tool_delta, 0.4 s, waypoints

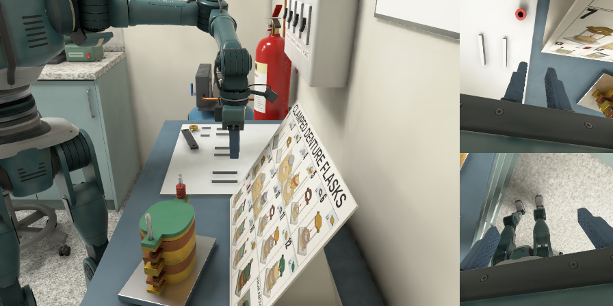R -447 122 488, 0 100 0, -76 0 -65, 110. L 11 374 796, 0 100 -2, -8 -2 -100, 26. Base. Camera 1347, 0 43 90, 100 0 0

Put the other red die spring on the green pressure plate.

R500500500 L538446544499499560500 B500500500
